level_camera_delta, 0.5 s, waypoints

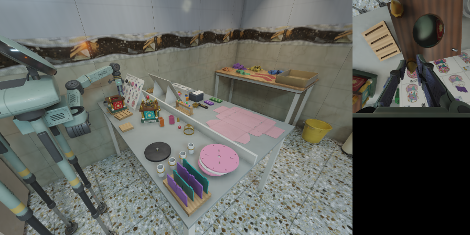R -539 493 1305, 0 100 0, -39 0 92, 23. Base. Camera 663, -2 51 86, 100 4 0

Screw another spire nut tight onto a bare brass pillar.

R500514500500500500490 B500500500
